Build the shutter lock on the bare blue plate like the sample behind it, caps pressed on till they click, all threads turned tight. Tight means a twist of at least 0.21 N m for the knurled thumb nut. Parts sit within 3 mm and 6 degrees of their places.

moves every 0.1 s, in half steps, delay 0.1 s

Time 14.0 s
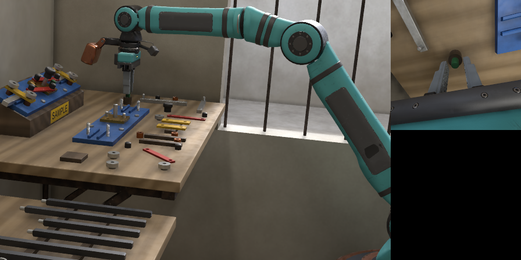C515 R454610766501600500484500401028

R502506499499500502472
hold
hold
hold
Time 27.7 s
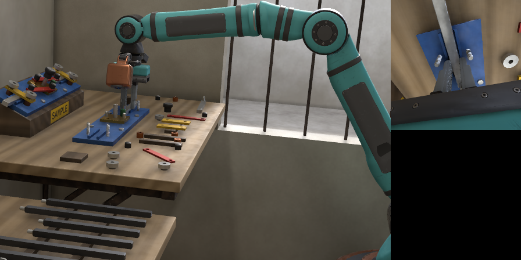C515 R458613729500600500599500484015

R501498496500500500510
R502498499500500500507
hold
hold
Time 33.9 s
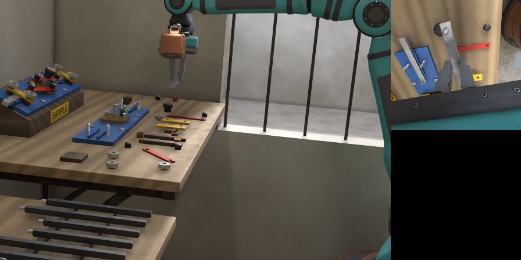C515 R489590729500600500599500487015

R427498372
R425498372498502499500
R425498372
R425498372
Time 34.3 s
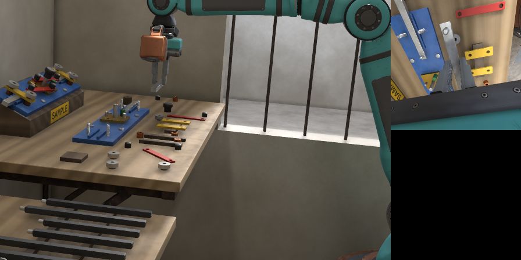C515 R478590709500600500599500486015

R427496374
R427496374499502502500
R427496374
R427496374
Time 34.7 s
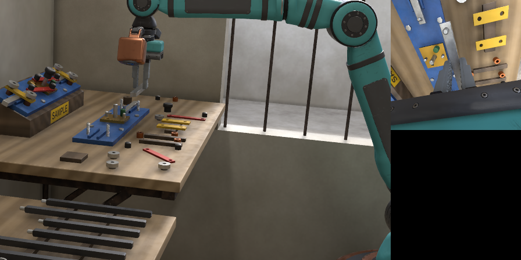C515 R466590689500600500599500485015

R427498374
R429510375500502500500
R431524381
R443554399
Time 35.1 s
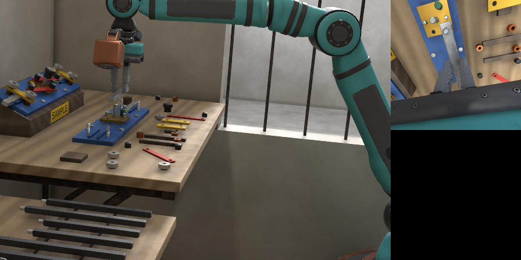C515 R454591668500600501599500484015

R455578423
R473586453
R488576476
R498548491
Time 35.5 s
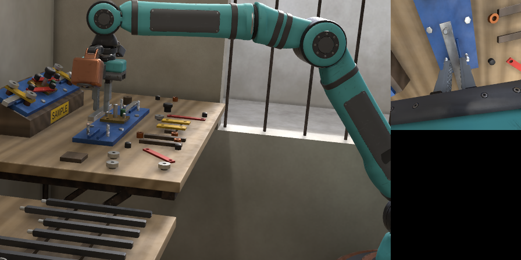C515 R446603656500600501599500484015

R502522499
hold
hold
hold
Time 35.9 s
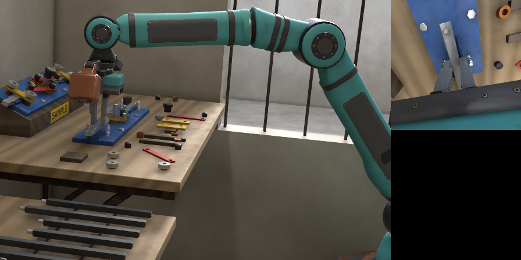C515 R446608655500600501599500484015

hold
R502494501
R503494503
R503492503
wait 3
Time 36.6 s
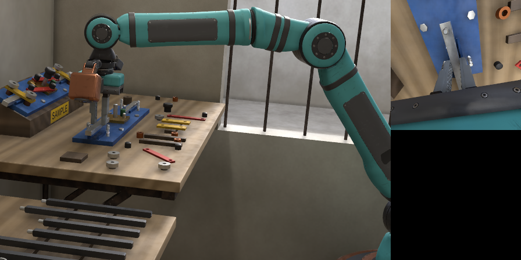C515 R446608656500600501599500484015

hold
R502500501
R502506501
R502512501
R502516501
R504518501
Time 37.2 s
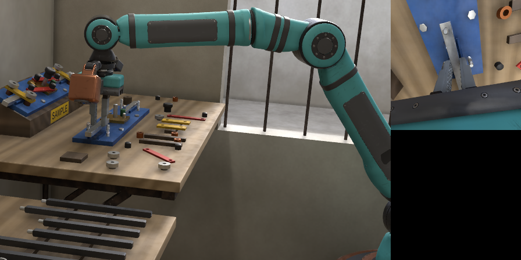C515 R446610656500600501599500484015

R504518501
hold
R502504501
hold
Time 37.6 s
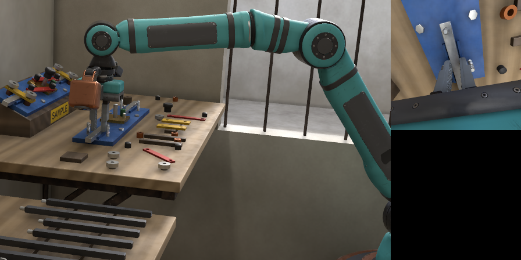C515 R446613655500600501599500484015

hold
R502498501500500500510
R502498501500500500507
hold
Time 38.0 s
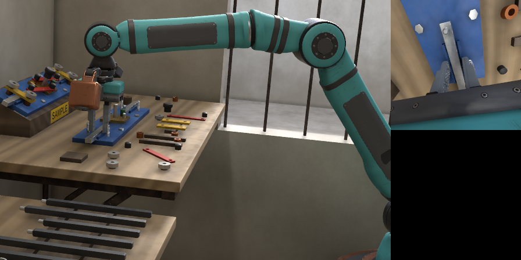C515 R446613655500600500599500484022

R502496501
R502498501
hold
R501476502
R501436502
R517412490500488500500
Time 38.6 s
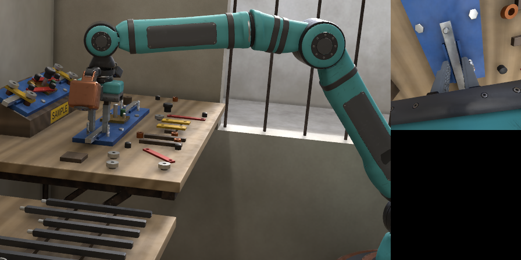C515 R446611655500600500599500484022

R543412470499466502500
R573436447499440502500
R596466429500420500500
R607484422500410500508
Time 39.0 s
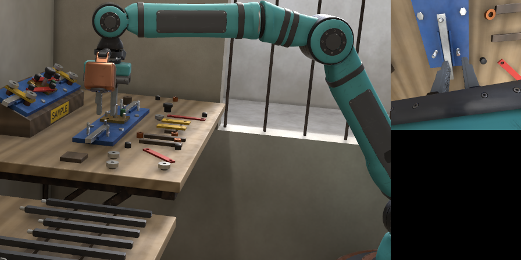C515 R455599649499600500600501510022

R612494417501404498500
R614498417500416500500
R615500415498438499500
R609510420498464499500
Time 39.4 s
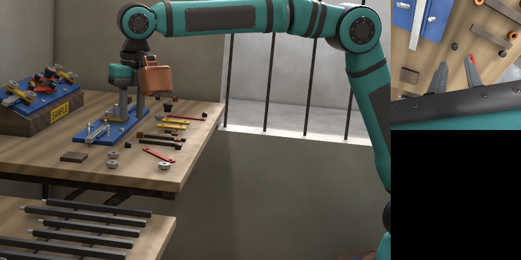C515 R472599635499600501584500554030

R601528426
R580546443
R551556464
R528548483
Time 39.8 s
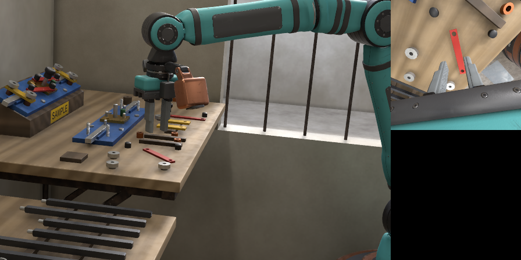C515 R486605625499600500580500560030

hold
hold
hold
R502498501
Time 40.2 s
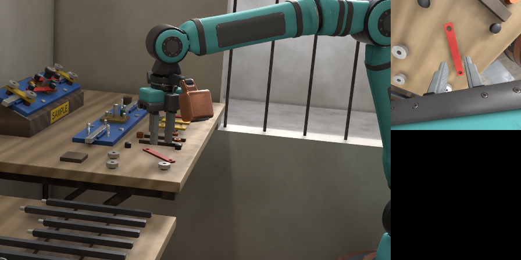C515 R487609624500600500580500560030

hold
hold
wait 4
R503510503
R503524503
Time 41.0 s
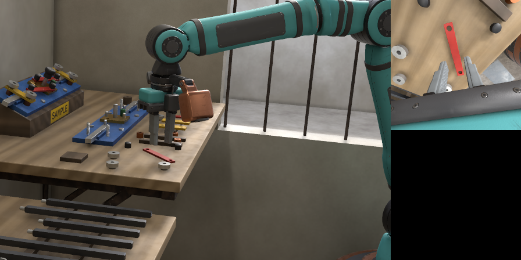C515 R487610624500600500580500560030

R503536503500502500500
R503538503
R502530501
R502522501
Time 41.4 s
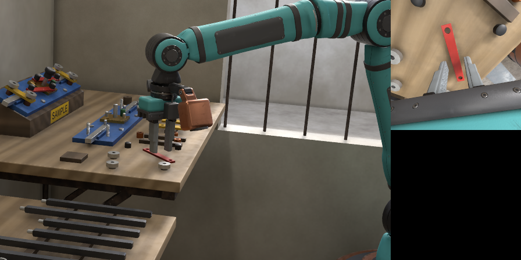C515 R487616625500600500580500559030

R502512501
R502506501500500500469
hold
hold
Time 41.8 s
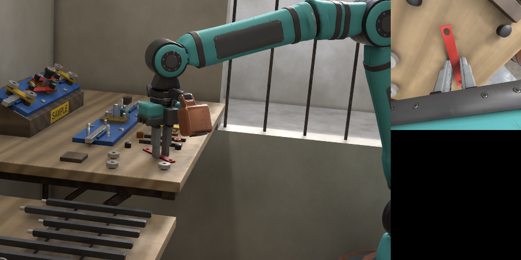C515 R487618624500600500580500559015

hold
R502494501
R502478501
R501458504
R494430515500510500500
R485412533500522500500
